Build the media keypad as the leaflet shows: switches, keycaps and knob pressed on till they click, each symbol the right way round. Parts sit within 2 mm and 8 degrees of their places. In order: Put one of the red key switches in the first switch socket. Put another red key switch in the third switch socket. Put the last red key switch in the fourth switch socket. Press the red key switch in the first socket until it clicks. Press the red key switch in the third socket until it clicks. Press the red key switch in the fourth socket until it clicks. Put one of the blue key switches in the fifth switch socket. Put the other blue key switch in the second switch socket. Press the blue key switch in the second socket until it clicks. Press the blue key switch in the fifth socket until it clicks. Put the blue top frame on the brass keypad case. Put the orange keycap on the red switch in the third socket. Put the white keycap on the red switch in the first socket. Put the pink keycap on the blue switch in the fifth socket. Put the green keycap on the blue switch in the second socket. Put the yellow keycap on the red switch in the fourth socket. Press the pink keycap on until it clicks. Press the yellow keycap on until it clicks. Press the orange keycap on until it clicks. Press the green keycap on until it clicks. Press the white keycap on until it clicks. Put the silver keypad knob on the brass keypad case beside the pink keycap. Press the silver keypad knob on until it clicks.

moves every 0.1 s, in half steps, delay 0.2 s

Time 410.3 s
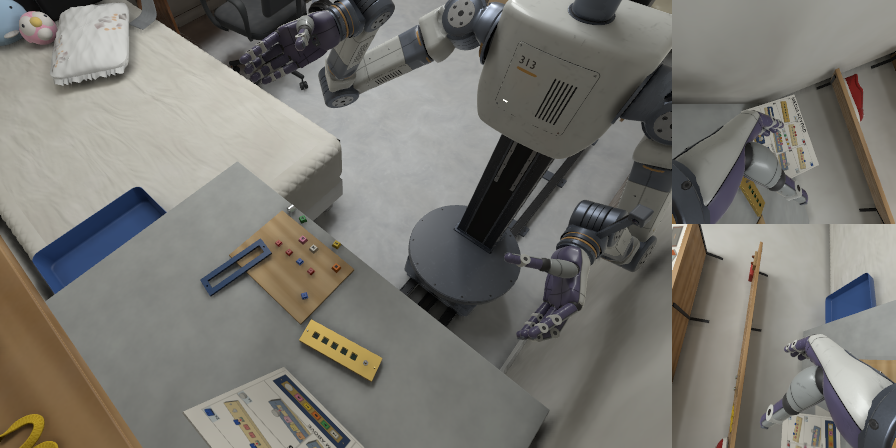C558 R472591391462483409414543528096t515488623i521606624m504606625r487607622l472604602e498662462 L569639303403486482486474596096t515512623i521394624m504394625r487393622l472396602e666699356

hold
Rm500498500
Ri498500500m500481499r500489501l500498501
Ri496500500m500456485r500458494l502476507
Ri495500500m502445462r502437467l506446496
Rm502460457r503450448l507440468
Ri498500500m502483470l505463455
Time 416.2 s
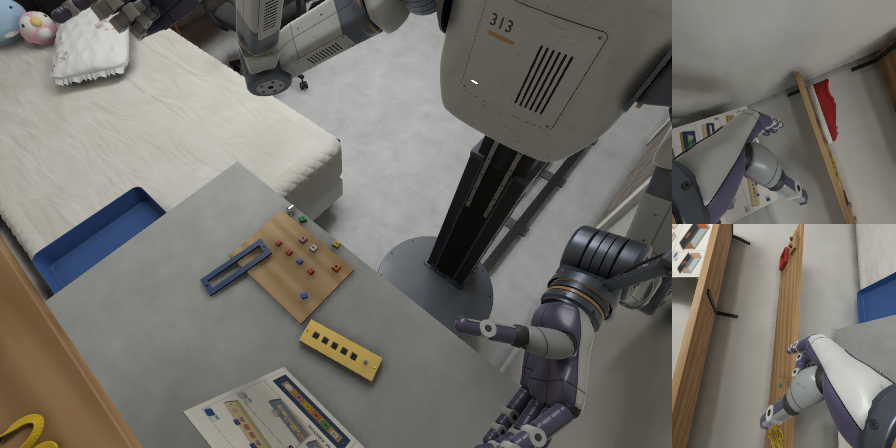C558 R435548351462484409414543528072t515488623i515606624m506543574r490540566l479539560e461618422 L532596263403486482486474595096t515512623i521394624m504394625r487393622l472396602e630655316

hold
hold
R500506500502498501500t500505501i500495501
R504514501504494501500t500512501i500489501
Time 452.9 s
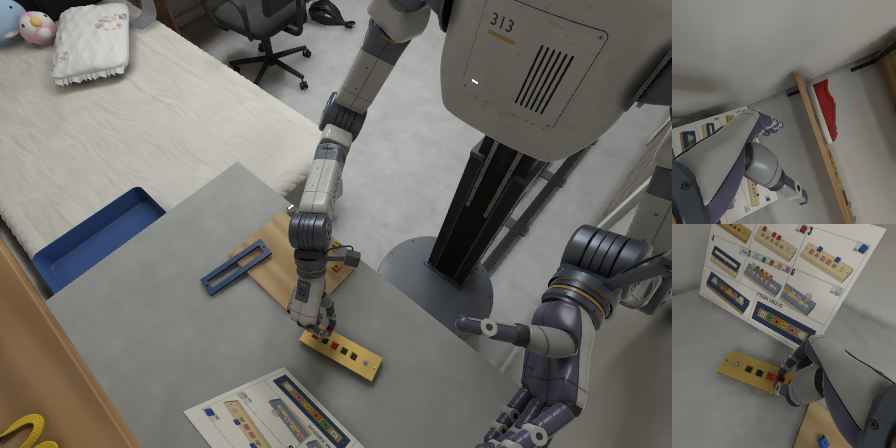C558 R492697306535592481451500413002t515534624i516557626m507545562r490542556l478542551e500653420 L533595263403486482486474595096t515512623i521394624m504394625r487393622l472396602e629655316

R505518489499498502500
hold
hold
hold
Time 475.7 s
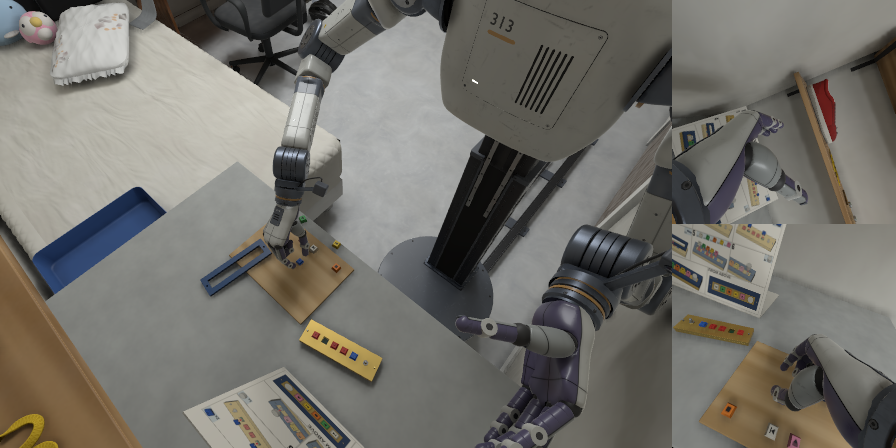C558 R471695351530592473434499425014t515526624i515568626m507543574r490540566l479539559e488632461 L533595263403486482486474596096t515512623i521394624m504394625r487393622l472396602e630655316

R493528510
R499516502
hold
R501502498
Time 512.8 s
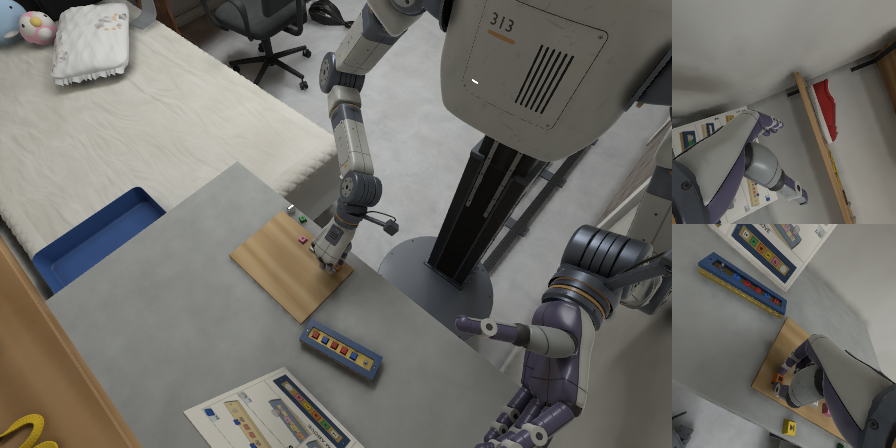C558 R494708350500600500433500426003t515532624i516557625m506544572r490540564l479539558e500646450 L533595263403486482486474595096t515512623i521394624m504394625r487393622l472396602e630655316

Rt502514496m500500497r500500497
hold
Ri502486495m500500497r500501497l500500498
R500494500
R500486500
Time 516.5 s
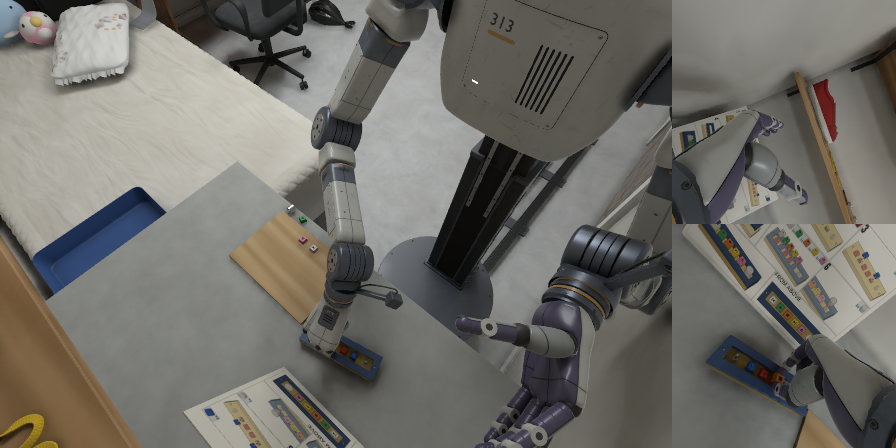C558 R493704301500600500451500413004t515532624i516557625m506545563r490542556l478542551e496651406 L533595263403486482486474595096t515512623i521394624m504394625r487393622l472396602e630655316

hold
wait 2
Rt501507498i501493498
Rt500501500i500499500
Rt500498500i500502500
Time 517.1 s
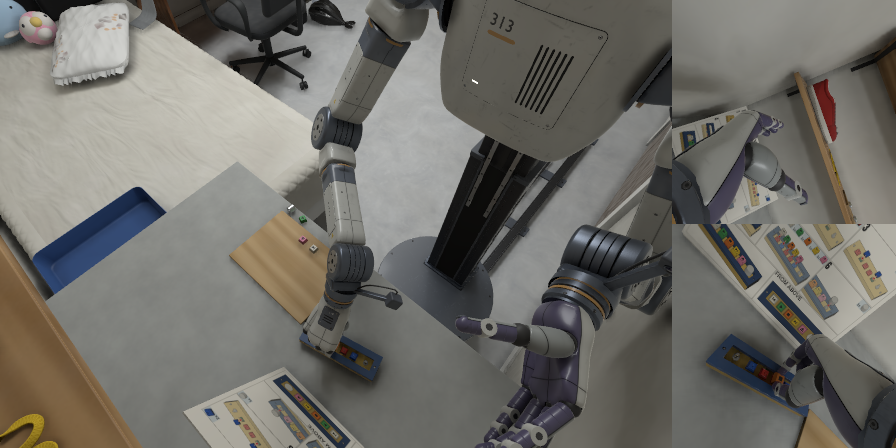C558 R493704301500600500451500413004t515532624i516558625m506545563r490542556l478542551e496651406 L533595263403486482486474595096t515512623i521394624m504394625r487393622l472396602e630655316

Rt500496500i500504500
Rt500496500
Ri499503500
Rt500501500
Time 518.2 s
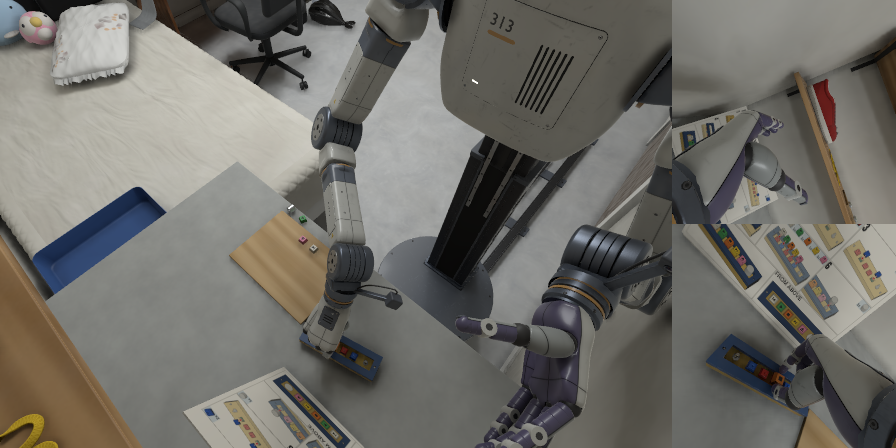C558 R493704301500600500451500413010t515528624i515563626m506545563r490542556l478542551e496651406 L533595263403486482486474595096t515512623i521394624m504394625r487393622l472396602e630655316

R498448508500488500500i500505500m500499505l501497504
R496462515500478500500m500498507l501498505
R495482524500470500500m500498505r500500502l500500503
R494494527500462500500m500499504r500500502l500500503e451472534
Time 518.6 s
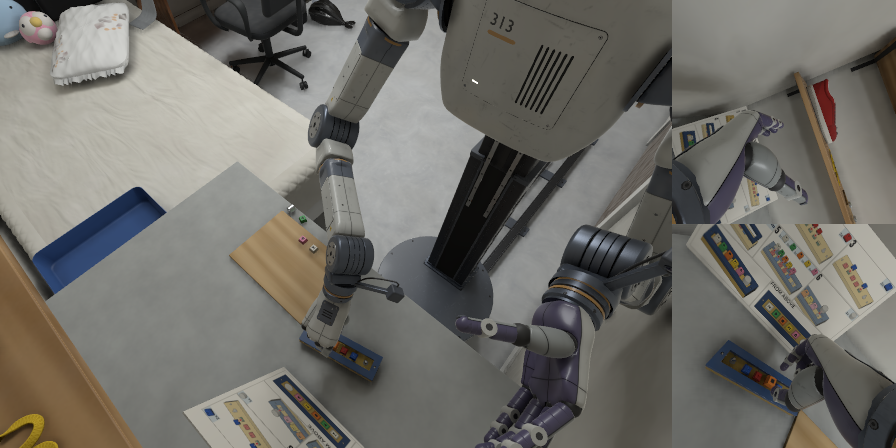C558 R493696302500600499454500411017t515525624i515568626m507545568r490540561l478540554e494649407 L533595263403486482486474595096t515512623i521394624m504394625r487393622l472396602e630655316

R494498529500458500500m500500502r500500502
R491500531500458500500r500500502
R492502533501458498500r500500502l501500501
R493500531501458498500
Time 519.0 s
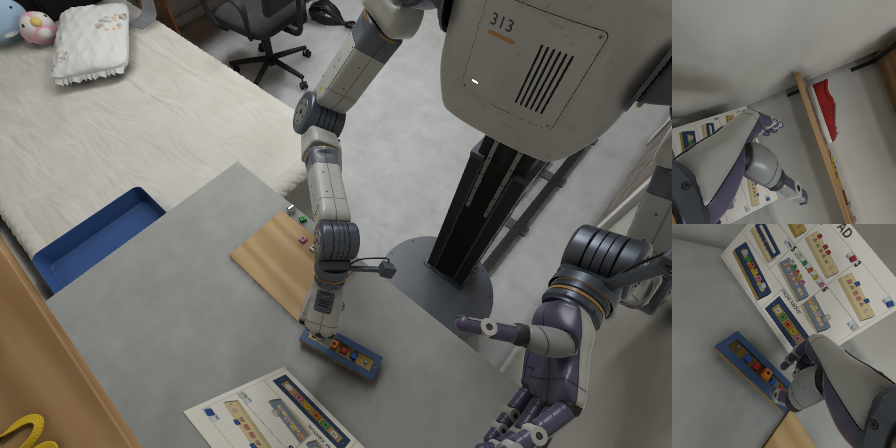C558 R492694307500600499475499403016t515525624i515569626m507543573r490540564l478539558e485645413 L533595263403486482486474596096t515512623i521394624m504394625r487393622l472396602e630655316

R493500531500456500500
R493500531500456500500
R493502531500456500500
R493500531501458498500
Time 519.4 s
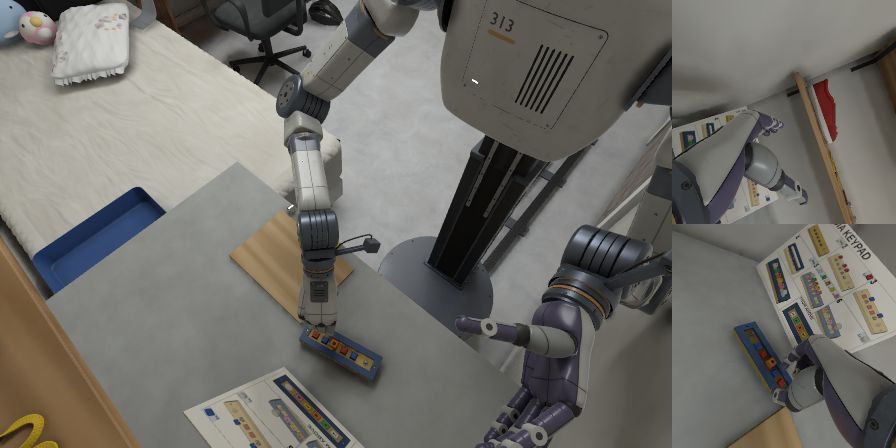C558 R491694313500600500502500400017t515525624i515569626m507543574r490540566l479539559e477638418 L533595263403486482486474595096t515512623i521394624m504394625r487393622l472396602e630655316

R493500531501458498500m500501501
R493498531500458500500
R493500531500458500500
R493500531500458500500
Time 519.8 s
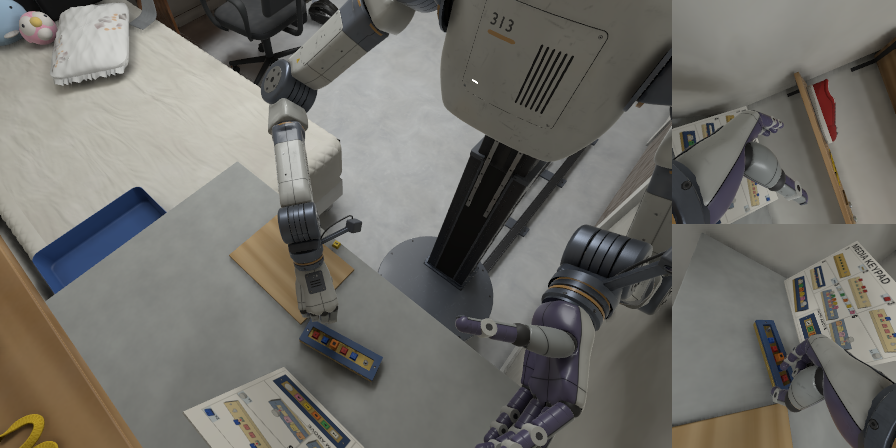C558 R490694319500600500530500405017t515525624i515569626m507543574r490540566l479539559e470631421 L533595263403486482486474595096t515512623i521394624m504394625r487393622l472396602e630655316

R495502532502456499500
R495500532500456500500
R494500529500456500500
R494500529500458500500
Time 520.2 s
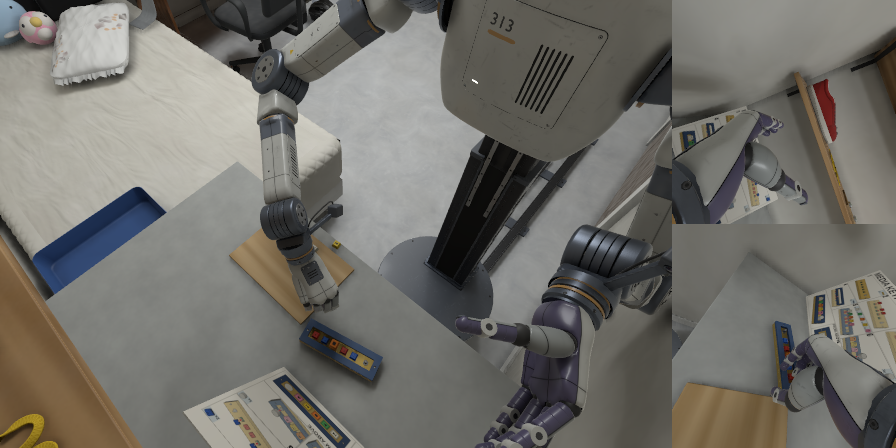C558 R489694325500600500555500416017t515525624i515569626m507544574r490540566l479539559e466627422 L533595263403486482486474595096t515512623i521394624m504394625r487393622l472396602e630655316

R493500531501458498500
R493500531501458498500
R493500531500456500500
R494500529502456501500
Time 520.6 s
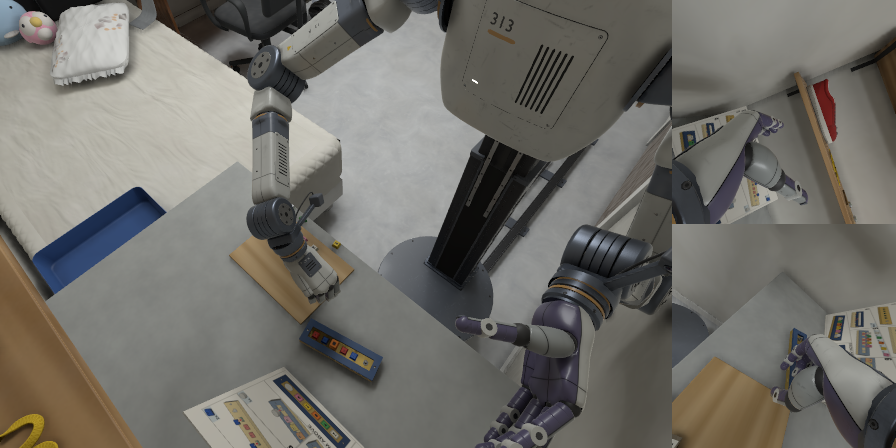C558 R488694330500600500576500435017t515525624i515569626m507544574r490540566l479539559e465625422 L533595263403486482486474595096t515512623i521394624m504394625r487393622l472396602e630655316

R495500532502456501500
R494500529502458501500
R494500529500458500500
R493500531500458500500e491488487
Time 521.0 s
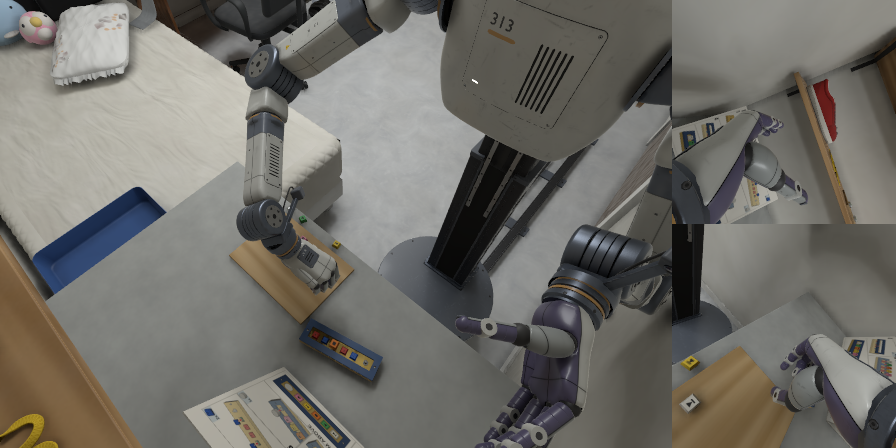C558 R486694336500600500591500459017t515525624i515569626m507544574r490540566l479539559e464624421 L533595263403486482486474595096t515512623i521394624m504394625r487393622l472396602e630655316

R495500532500458500500
R493500531502458501500
R495502532502458501500
R494500529500458500500
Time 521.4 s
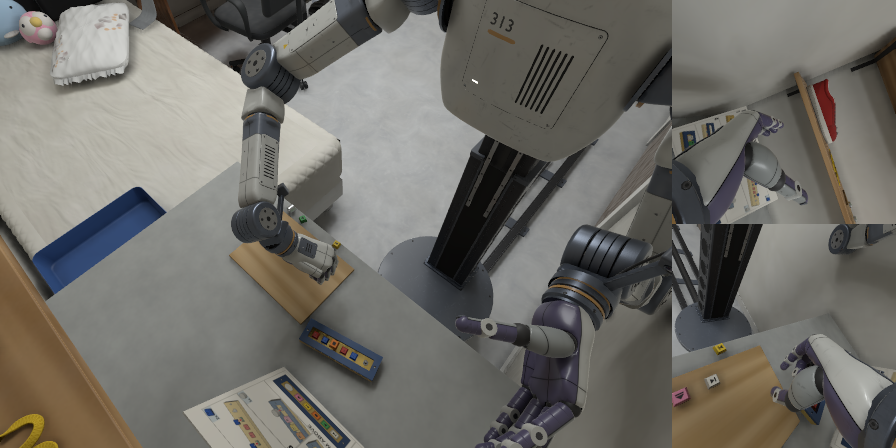C558 R485694342500600499599500485017t515525624i515569626m507544574r490540566l479539559e463622419 L533595263403486482486474595096t515512623i521394624m504394625r487393622l472396602e630655316

R493500531500456500500
R493500531500456500500
R495500532502458501500
R495500530502458501500
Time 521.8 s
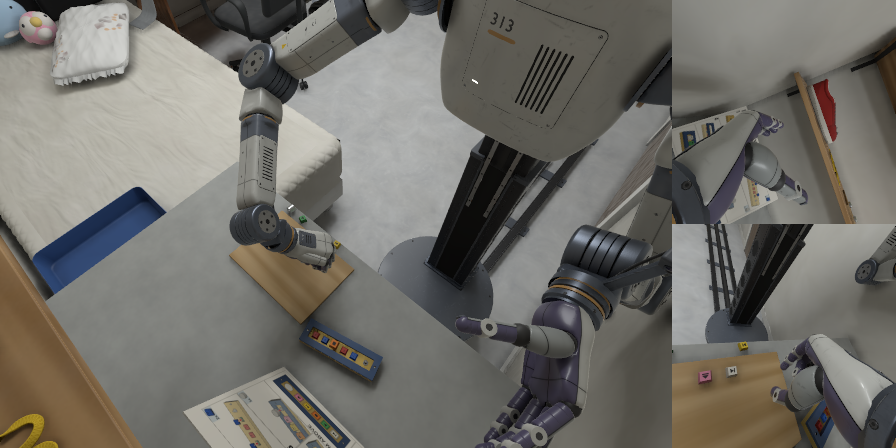C558 R484694348500600499599500513017t515525624i515569626m507544574r490540566l479539559e462621417 L533595263403486482486474595096t515512623i521394624m504394625r487393622l472396602e630655316

R494500529502458501500
R494500529500458500500
R493502531500458500500
R493502531500458500500
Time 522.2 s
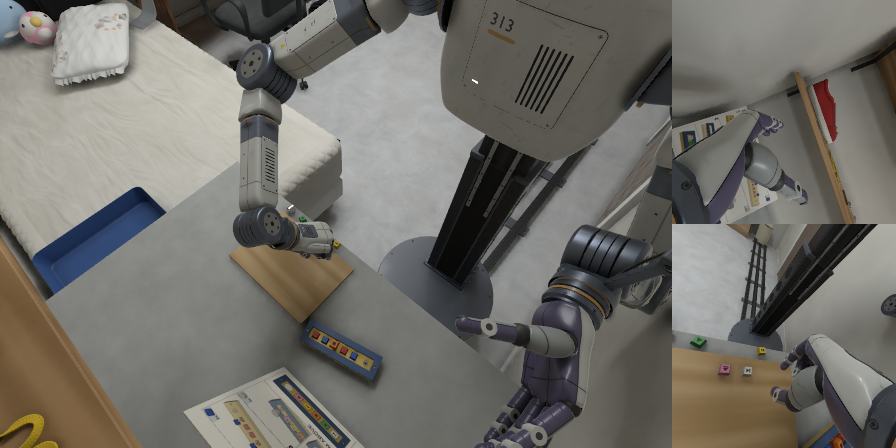C558 R483694354500600500592500540017t515525624i515569626m507544574r490540566l479539559e461620416 L533595263403486482486474595096t515512623i521394624m504394625r487393622l472396602e630655316

R494510529502460501500
R495522526502464501500
R496534520502472501500
R499540512500482500500
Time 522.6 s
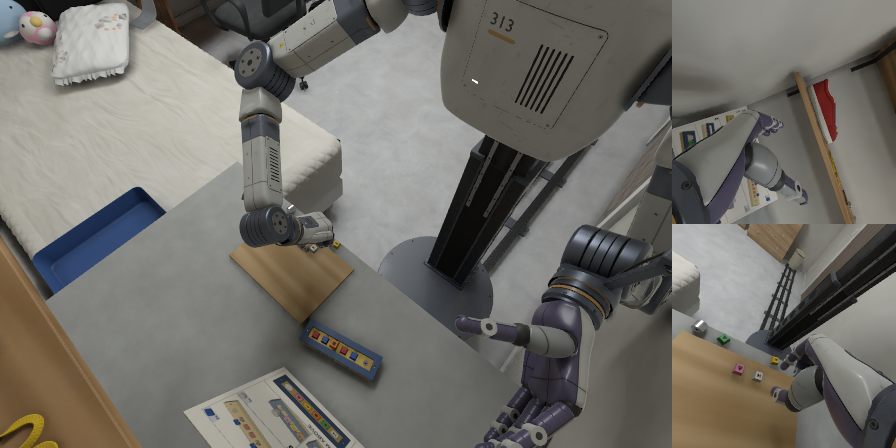C558 R481695360500600500577500563017t515525624i515569626m507544574r490540566l479539559e461619416 L533595263403486482486474595096t515512623i521394624m504394625r487393622l472396602e630655316

R500536506500490500500e505506491
R501524502
R500512500
hold
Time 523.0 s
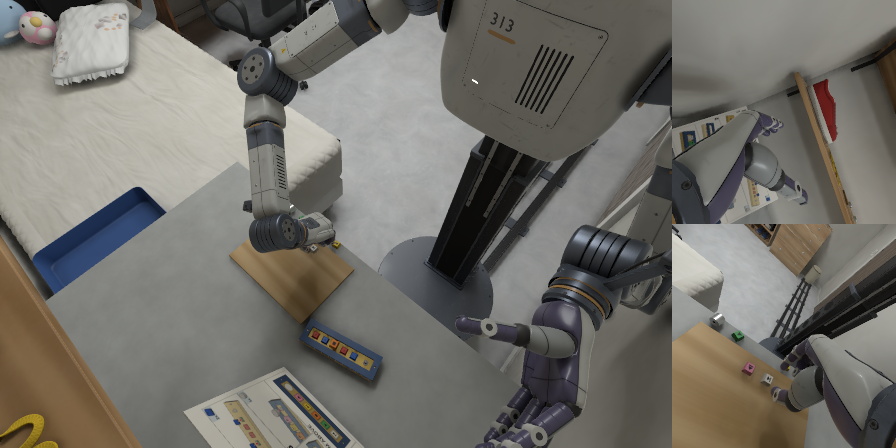C558 R481701362500600500568500574017t515525624i515569626m507544574r490540566l479539559e462621414 L533595263403486482486474595096t515512623i521394624m504394625r487393622l472396602e630655316

hold
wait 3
R494506505
R491516508500502500500
R491528508
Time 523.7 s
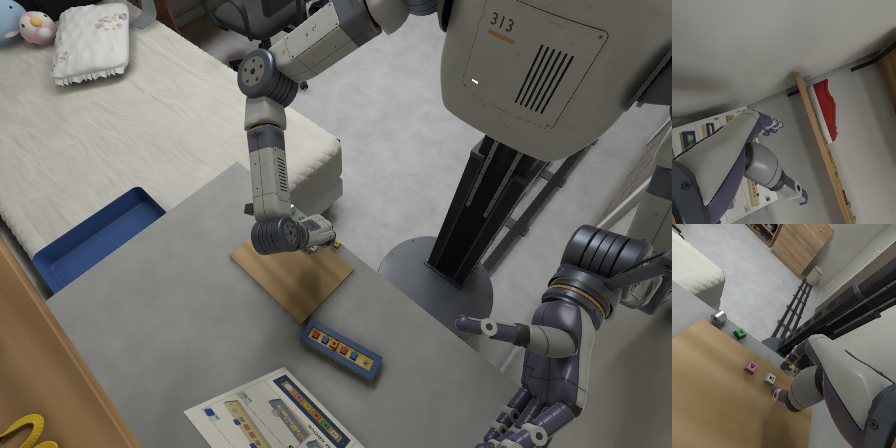C558 R481703362500600500567500574017t515525624i515569626m507544574r490540566l479539559e462621413 L533595263403486482486474595096t515512623i521394624m504394625r487393622l472396602e630655316

R497532503
R500526500
R500516500
hold
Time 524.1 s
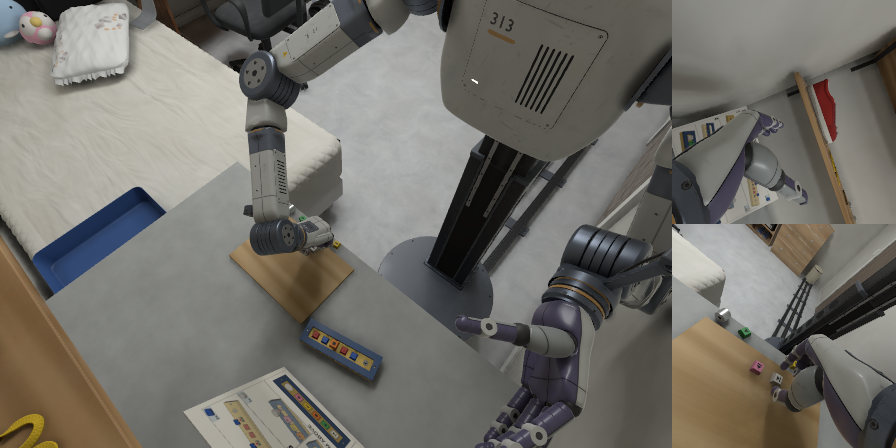C558 R480707364500600500568500573017t515525624i515569626m507544574r490540566l479539559e463622413 L533595263403486482486474595096t515512623i521394624m504394625r487393622l472396602e630655316

hold
hold
hold
R500500500
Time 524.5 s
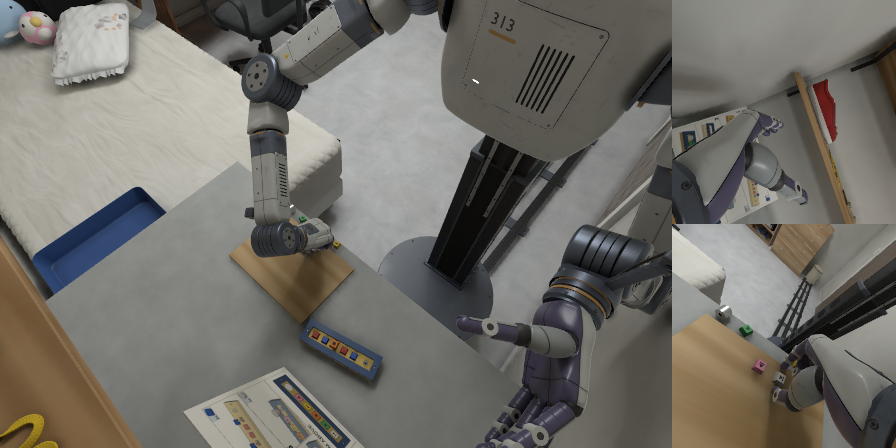C558 R480709364500600500568500573017t515525624i515569626m507544574r490540566l479539559e464623413 L533595263403486482486474595096t515512623i521394624m504394625r487393622l472396602e630655316

R500496500t500505500i500495500
hold
Ri500494500
Rt500504500i500494500
Rt500504500i500494500
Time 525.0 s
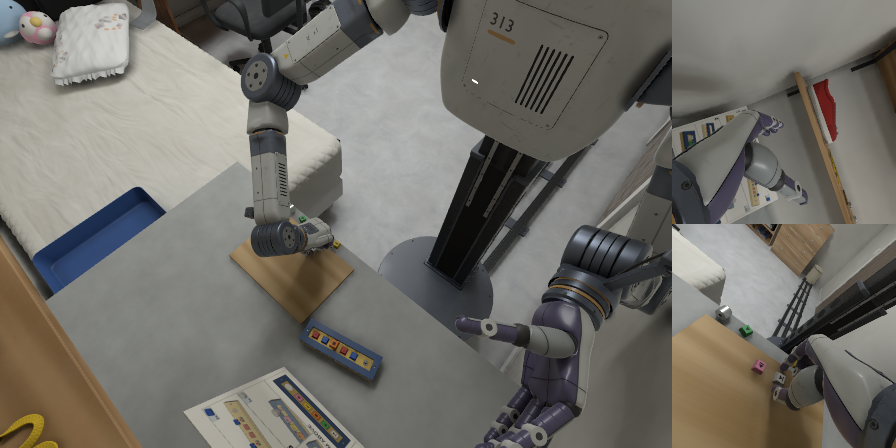C558 R480708364500600500568500573012t515528624i515566626m507544574r490540566l479539559e464623413 L533595263403486482486474595096t515512623i521394624m504394625r487393622l472396602e630655316

Rt500504500i501494500
Rt500504500
Rt500504499i501494498m500500499
Rt501510497i502489496m500500497r500501498l500500498
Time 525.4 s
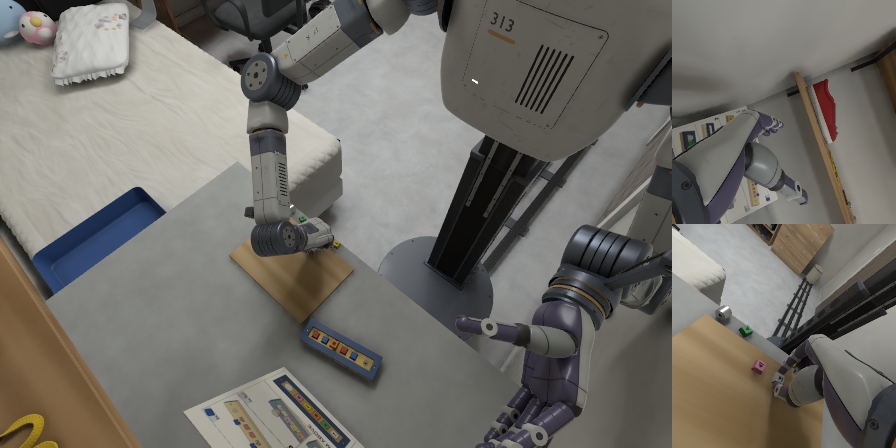C558 R480708364500600500568500573005t515532625i515560626m507544574r490540566l479539559e463623413 L533595263403486482486474595096t515512623i521394624m504394625r487393622l472396602e630655316

Rt501514495i502485494r500500497
Ri502487495m500500497r500500497l501500497
Rt502515495i503486495m500500497r500500497
Rm500500497r500500497l501501498
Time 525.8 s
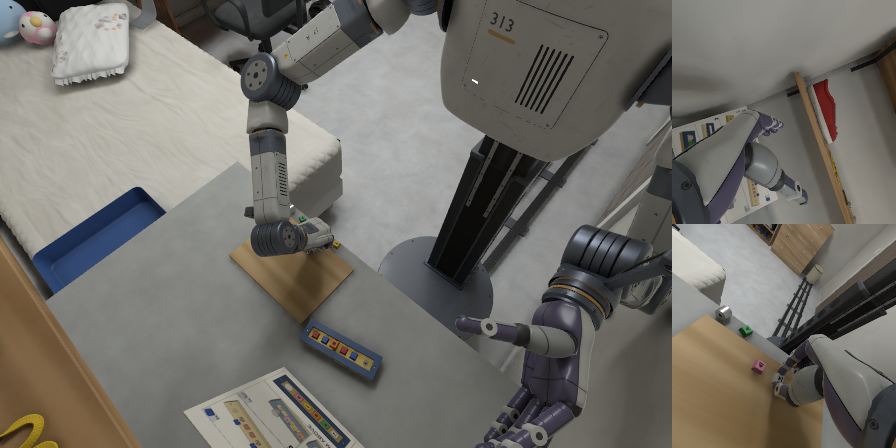C558 R480708364500600500568500573003t515533624i516558625m507544572r490541564l479539558e463623413 L533595263403486482486474595096t515512623i521394624m504394625r487393622l472396602e630655316

Ri502486495m500500497r500500497l500500498
hold
Rm500500497r500501497l500500498
R500496500
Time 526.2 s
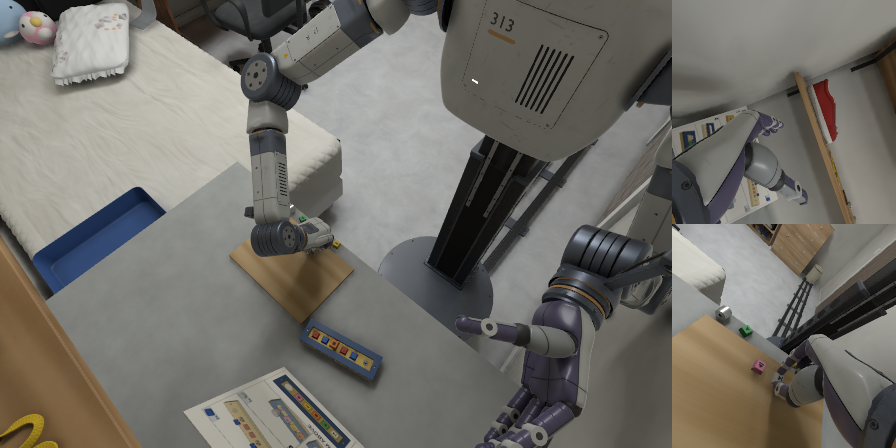C558 R480708364500600500568500573003t515533624i517558626m507544568r490540560l479540555e463623413 L533595263403486482486474595096t515512623i521394624m504394625r487393622l472396602e630655316

R500486500m500500497r500501498l500501498
R500466500
R500442500m500501497r500501498l500501499
R501434498500504500500
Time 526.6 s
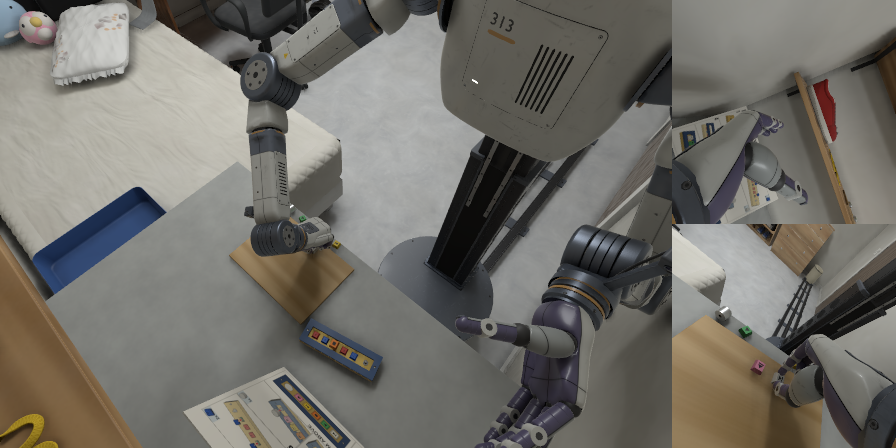C558 R480707364500600500568500574003t515533624i516558625m507544565r490541558l479540553e463622413 L533595263403486482486474595096t515512623i521394624m504394625r487393622l472396602e630655316

R500442492500510500500
R500462485500520500500r500501499l500501499
R502482480501530498500
R501494475501538498500
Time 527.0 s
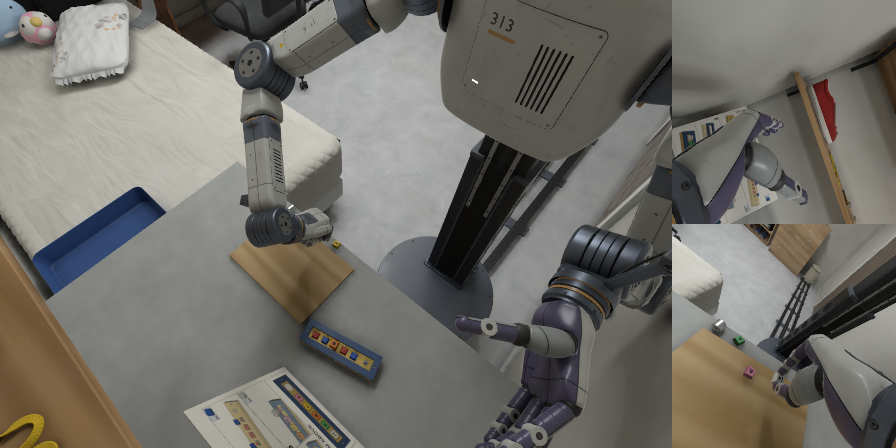C558 R480696363500600500570500572003t515533624i516558625m507545563r490542556l478541552e461618416 L533595263403486482486474596096t515512623i521394624m504394625r487393622l472396602e630655316

R502500473500540500500
R502500471500542500500
R502500471500542500500
R502500471500542500500e499500504
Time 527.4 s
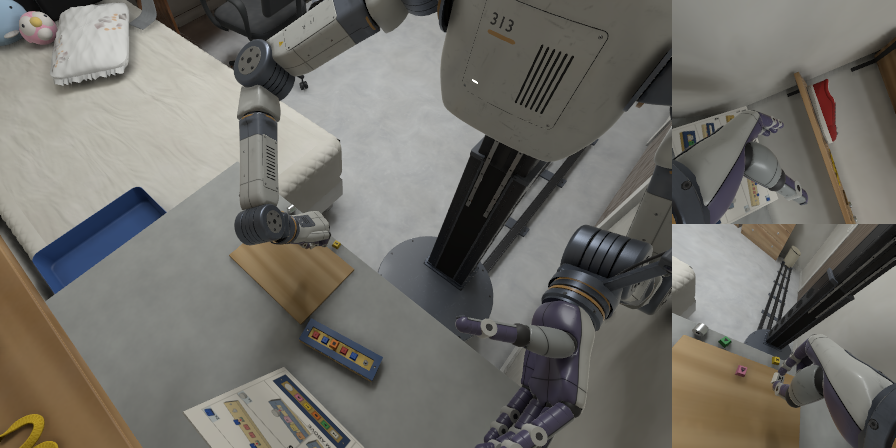C558 R480694359500600500584500555003t515533624i516558625m507545563r490543555l478542551e461619417 L533595263403486482486474595096t515512623i521394624m504394625r487393622l472396602e630655316

R502500471500542500500
R502500473500542500500
R500500473498542499500
R502500473498542499500
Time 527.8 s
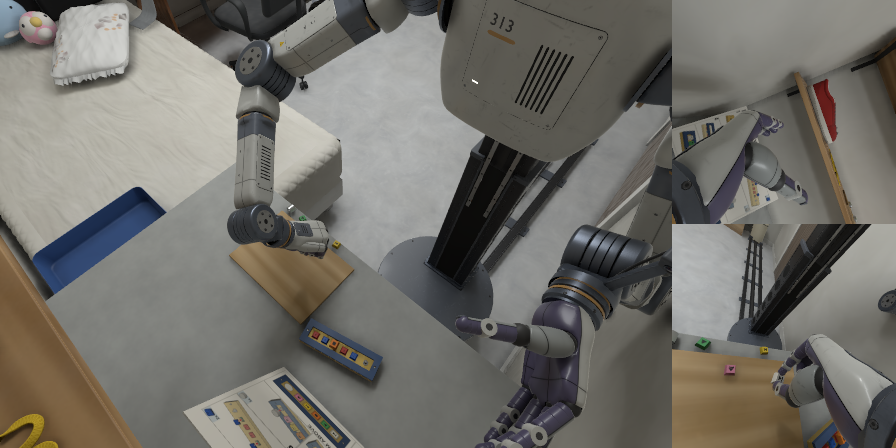C558 R481694353500600501595500530003t515533624i516558625m507545563r490543555l478542551e461619417 L533595263403486482486474595096t515512623i521394624m504394625r487393622l472396602e630655316

R502500471500542500500
R502500471500542500500
R502500471500542500500
R502500473498542501500
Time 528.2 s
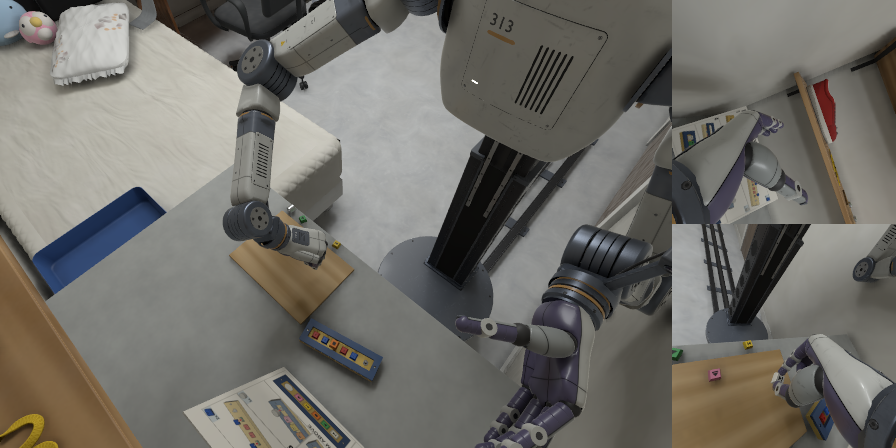C558 R481694348500600500600500503003t515533624i516558625m507545563r490543555l478542551e462620419 L533595263403486482486474595096t515512623i521394624m504394625r487393622l472396602e630655316

R502500471498542501500
R502500471500542500500
R502500471500542500500
R502500471500542500500
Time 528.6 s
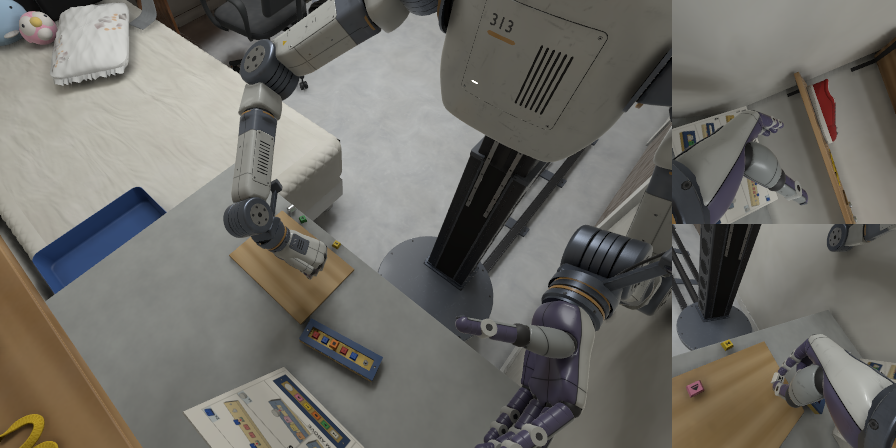C558 R481694343500600500597500476003t515533624i516558625m507545563r490543555l478542551e462622422 L533595263403486482486474595096t515512623i521394624m504394625r487393622l472396602e630655316

R502500473498540499500e500498513
R502500473498540499500
R502500473500542500500
R502500471500542500500
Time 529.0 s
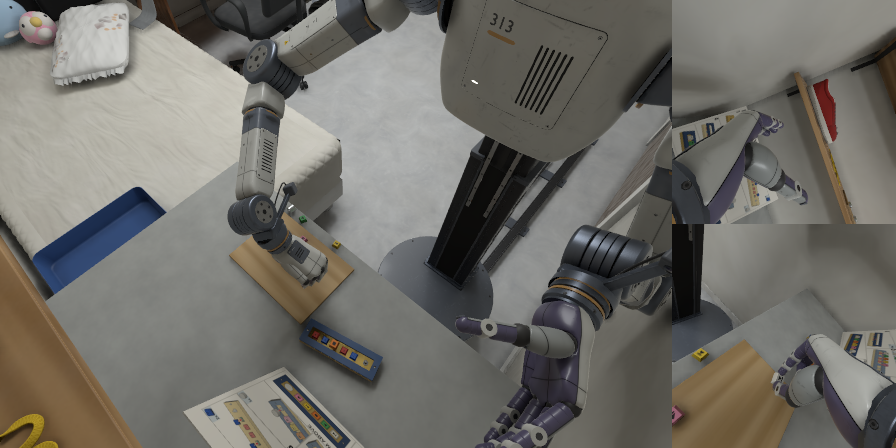C558 R482694337501600500587500451003t515533624i516558625m507545563r490543555l478542551e463623424 L533595263403486482486474595096t515512623i521394624m504394625r487393622l472396602e630655316

R502498471500542500500
R502500471498542501500
R504500472498542501500
R502500473500542500500
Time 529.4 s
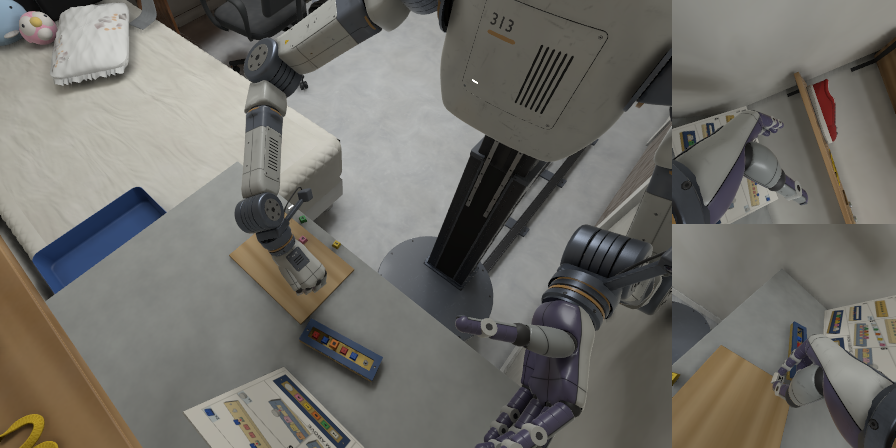C558 R482694332501600501570500429003t515533624i516558625m507545563r490543555l478542551e464623425 L533595263403486482486474595096t515512623i521394624m504394625r487393622l472396602e630655316

R502500471500540500500
R502500471500540500500
R504500472500542500500
R503500474500542500500
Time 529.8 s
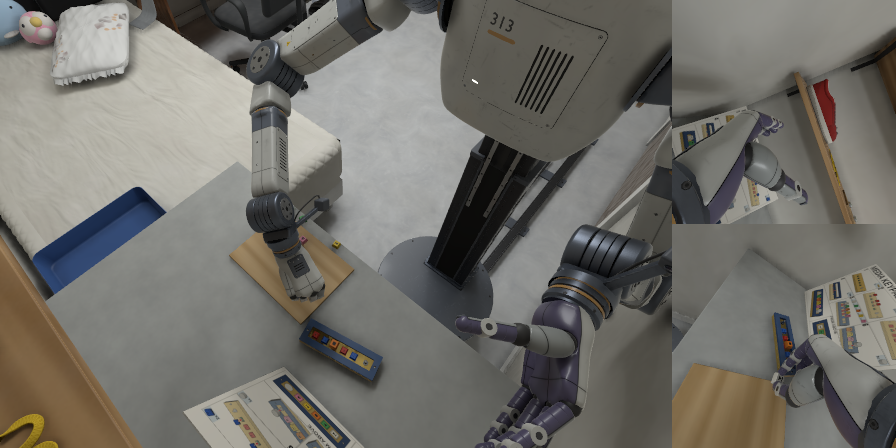C558 R482694327501600500548500412003t515533624i516558625m507545563r490543555l478542551e465624425 L533595263403486482486474595096t515512623i521394624m504394625r487393622l472396602e630655316

R502500473500542500500
R502500471499542502500
R502500471499542502500
R505500470500542500500
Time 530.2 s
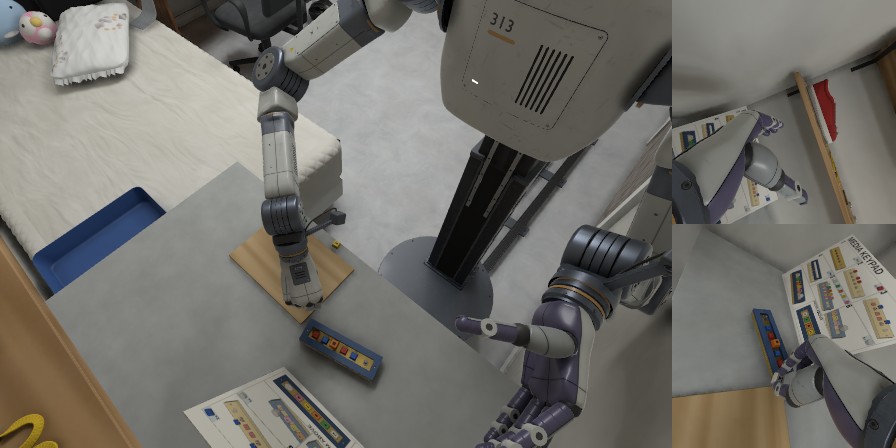C558 R482694322501600500524500403003t515533624i516558625m507545563r490543555l478542551e467628424 L533595263403486482486474595096t515512623i521394624m504394625r487393622l472396602e630655316

R502500471500544500500
R502500471500544500500
R502500473499542502500
R502502473499542502500
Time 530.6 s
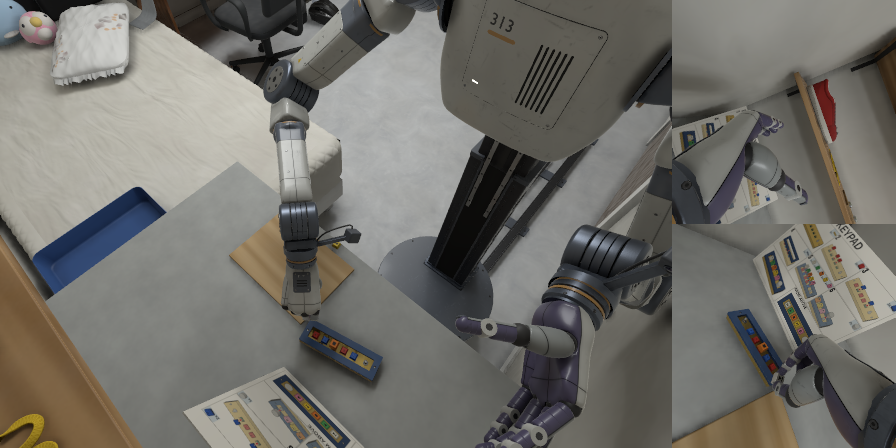C558 R483694316501600500496500400003t515533624i516558625m507545563r490543555l478542551e473634422 L533595263403486482486474595096t515512623i521394624m504394625r487393622l472396602e630655316

R502506471499542502500t503515496e536530471
R502510473500538500500e534528468
R502518478500532500500e533524472
R503520484500524500500
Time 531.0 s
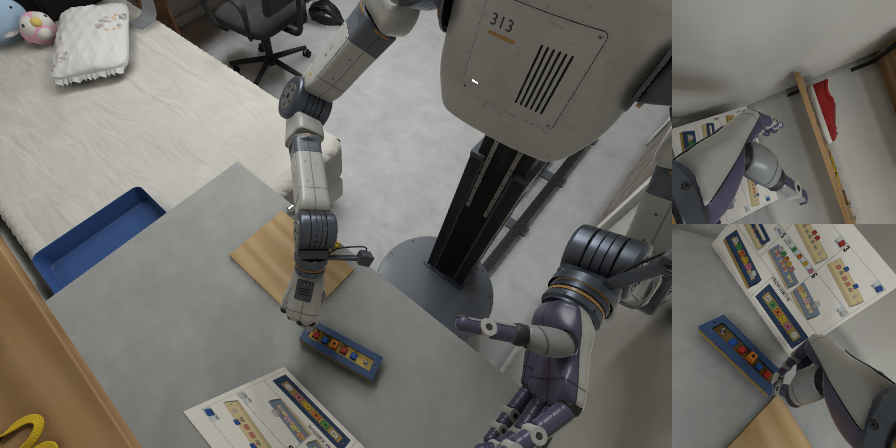C558 R483694311500600500469500405003t515533624i516558626m507545563r490543555l478542551e480641417 L533595263403486482486474595096t515512623i521394624m504394625r487393622l472396602e630655316

R501512490499514502500
R499506496499506502500
hold
hold
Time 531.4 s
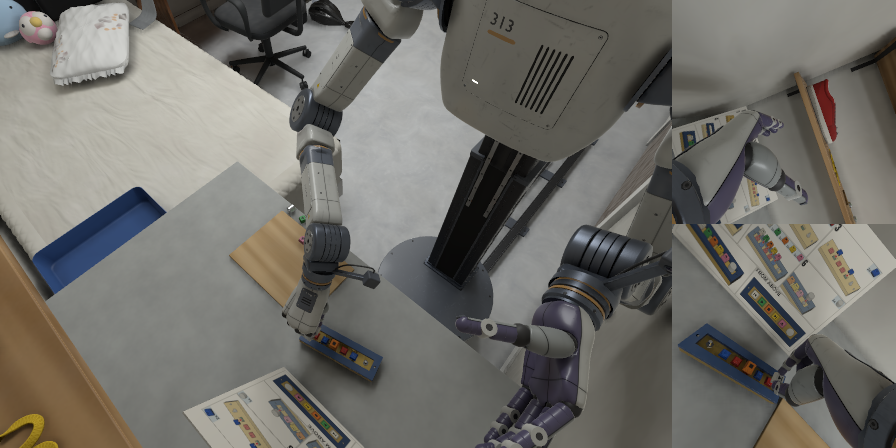C558 R483697308500600500453500412003t516533624i516558626m507545563r490543555l478542551e485645413 L533595263403486482486474595096t515512623i521394624m504394625r487393622l472396602e630655316

hold
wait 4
R500506500
R498512499
R499522498500498500500
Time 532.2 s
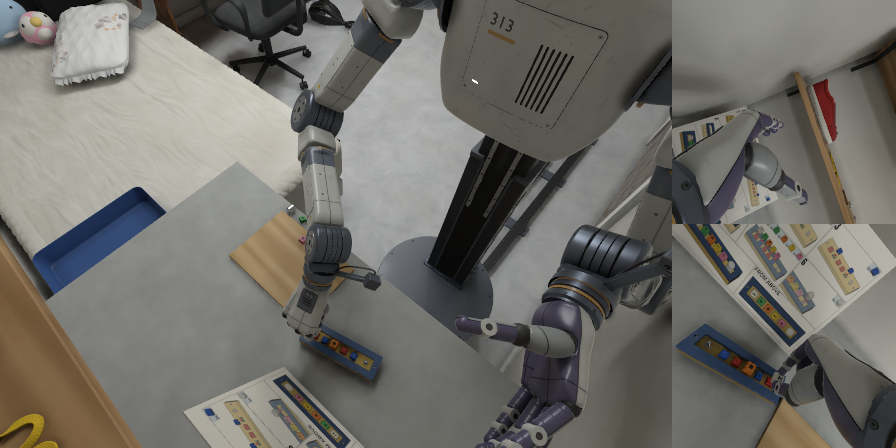C558 R483698308500600499452499412003t516533624i516558626m507545563r490543555l478542551e485645412 L533595263403486482486474595096t515512623i521394624m504394625r487393622l472396602e630655316

R499528498
R500528500t501514495
R500520500
R500512500
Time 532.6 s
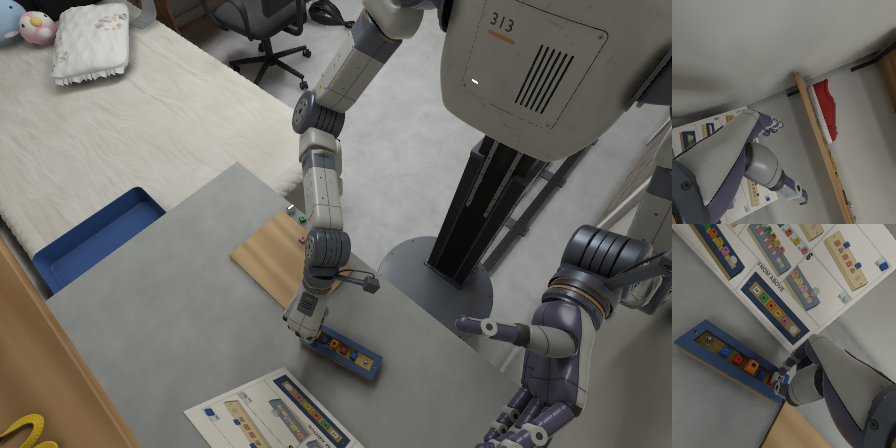C558 R483702307500600499453499412003t516533624i516558626m507545563r490543555l478542551e486645412 L533595263403486482486474595096t515512623i521394624m504394625r487393622l472396602e630655316

R498506499
hold
R500502500
hold
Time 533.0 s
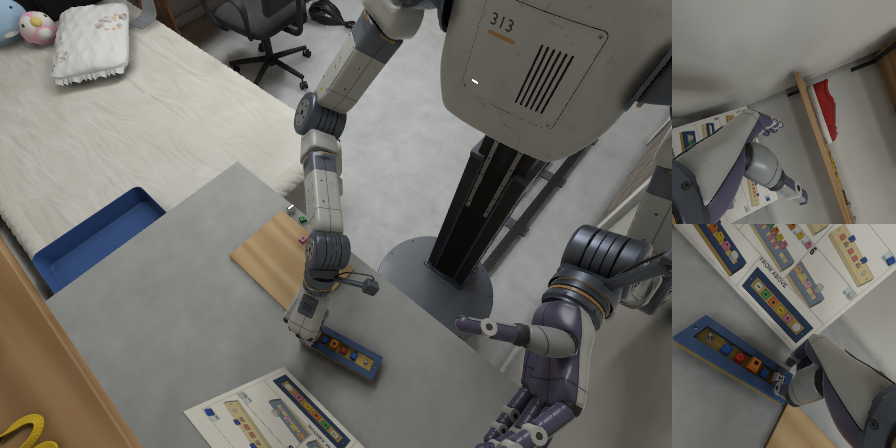C558 R483704307500600499453499412003t516533624i516558626m507545563r490543555l478542551e487646412 L533595263403486482486474595096t515512623i521394624m504394625r487393622l472396602e630655316

hold
hold
hold
R500498500t501511497i502489496
Rt500504499i501496499
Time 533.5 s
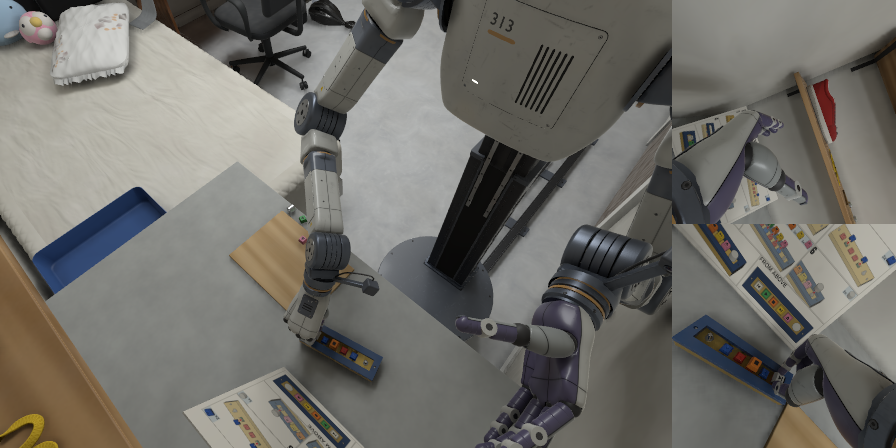C558 R483704307500600499453499412003t516533624i516558626m507545563r490543555l478542551e487646412 L533595263403486482486474595096t515512623i521394624m504394625r487393622l472396602e630655316

Rt500499500i500501500
Rt500497500i499503500
Rt500495500i499505500
R500500500t500495500i499506500m500499505r500500503l501498504
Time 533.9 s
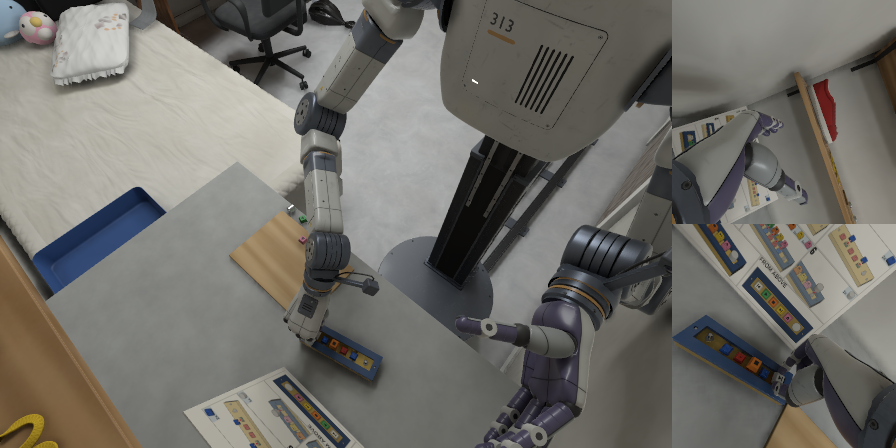C558 R483704307500600499453499412006t516532624i516560626m507545563r490543555l478542551e487646412 L533595263403486482486474595096t515512623i521394624m504394625r487393622l472396602e630655316

Rt500498500m500499504r500499504l500499503
Ri500502500m499499507r500498507l501498506
R500498500m499500504r500499504l500500503
R500490500t499501500m500501504r500500504l500500503
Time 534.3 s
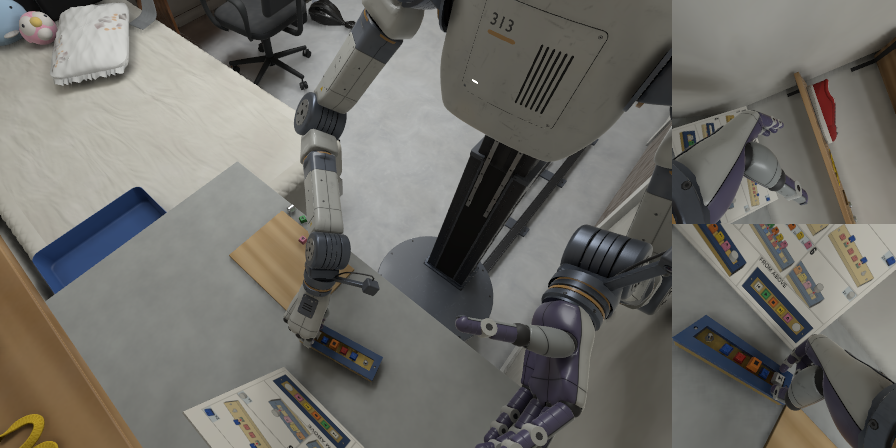C558 R483704307500600499453499412012t516528624i515566626m507544567r490542559l478540554e487646412 L533595263403486482486474595096t515512623i521394624m504394625r487393622l472396602e630655316

R500476500500498500500t499496500i500503499m500500502r500500502l500500502
R499458502500496500500m500500502r500500502
R500448506500492500500i500503500m500500502r500500502
R498458514501484498500m500500502l501500501
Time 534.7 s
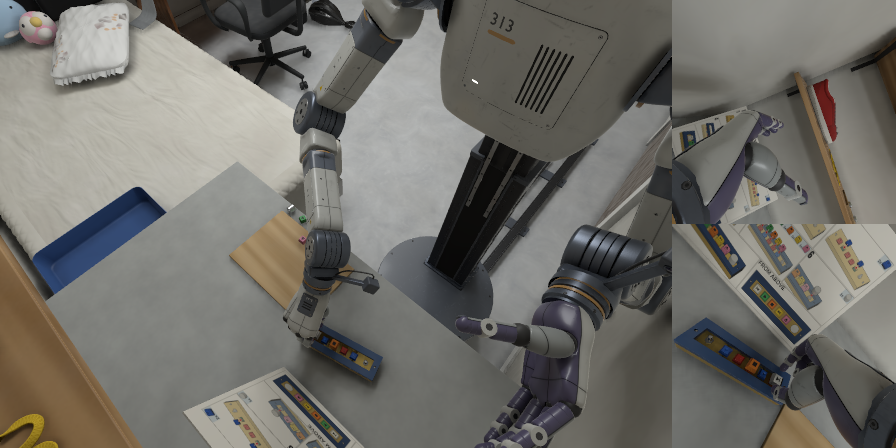C558 R483701307500600499454499411014t515526624i515567625m506544571r490541564l478540558e487646412 L533595263403486482486474595096t515512623i521394624m504394625r487393622l472396602e630655316

R496474520501474498500r500499501
R494490527500466500500m500500501r500499501l500499501
R495496530500460500500m500500501
R495500532500458500500
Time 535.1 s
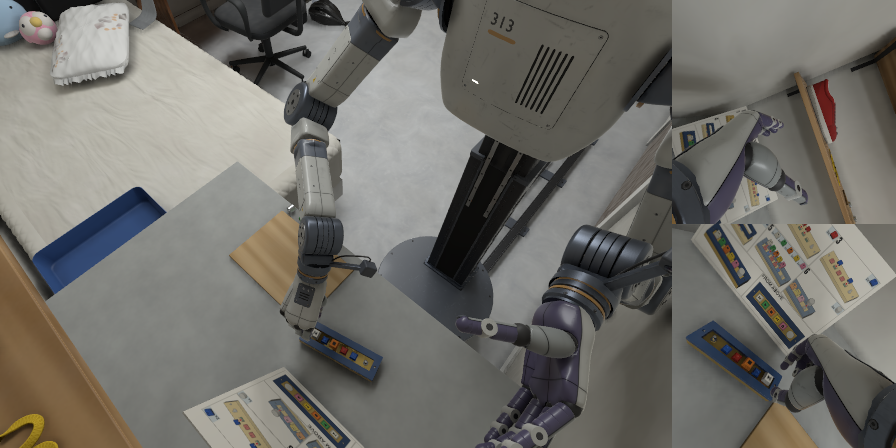C558 R483694310500600499465499406018t515524624i515570626m506544573r490540566l479540559e482642415 L533595263403486482486474595096t515512623i521394624m504394625r487393622l472396602e630655316

R495500532500456500500
R495500532500458500500
R495502532501458498500
R495500532501458498500
